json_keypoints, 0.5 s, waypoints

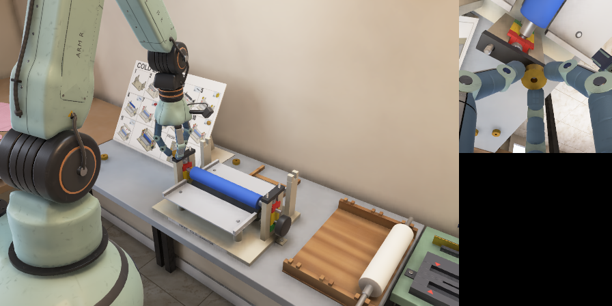R 335 96 154, 0 0 -100, -100 -6 0, 21, tips 0 -20 147, 16 9 147, -15 9 147. Base. Camera -254 -571 644, 67 55 -49, 63 -77 0
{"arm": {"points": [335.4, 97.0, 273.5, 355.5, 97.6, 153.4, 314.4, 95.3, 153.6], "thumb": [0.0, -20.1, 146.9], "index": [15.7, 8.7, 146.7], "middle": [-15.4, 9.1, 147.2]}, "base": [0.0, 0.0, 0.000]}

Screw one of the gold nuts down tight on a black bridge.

{"arm": {"points": [335.5, 96.5, 273.1, 341.8, 86.6, 153.2, 328.2, 105.0, 153.1], "thumb": [0.0, -2.7, 138.8], "index": [-2.7, -1.5, 135.4], "middle": [3.9, -2.1, 135.0]}, "base": [0.0, -0.1, 0.000]}
